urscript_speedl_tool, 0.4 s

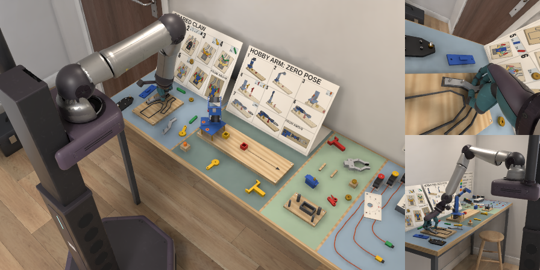R -219 1237 1445, 0 100 0, -19 0 98, 3, tips 18 33 107, 19 58 108, 6 45 63, -10 43 56, -22 42 51. Base. Camera 1248, -2 72 70, 100 3 0

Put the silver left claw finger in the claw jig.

speedl(in_tool([0.000, 0.000, 0.002, 0.00, 0.00, 0.00]), a=5)
rq_move(226)
set_thumb([0.000, -0.016, 0.002])
set_index([0.000, 0.014, 0.003])
set_middle([0.000, 0.000, 0.000])
set_ring([0.000, 0.000, 0.000])
set_little([0.000, 0.000, 0.000])
set_base([0.000, 0.000, 0.000])
